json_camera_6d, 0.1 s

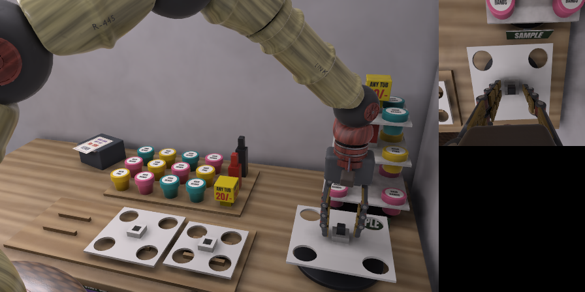R 268 174 823, 5 90 43, 95 9 -28, 52. Base. Camera 618, -4 -90 -43
{"arm": {"position": [0.268, 0.174, 0.823], "rotation": [0.294, -0.428, 0.855, 0.955, 0.088, -0.284], "gripper": 0.052}, "base": [0.000, 0.000, 0.000]}

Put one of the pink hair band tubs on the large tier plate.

{"arm": {"position": [0.261, 0.144, 0.815], "rotation": [0.294, -0.427, 0.855, 0.955, 0.089, -0.284], "gripper": 0.052}, "base": [0.000, 0.000, 0.000]}
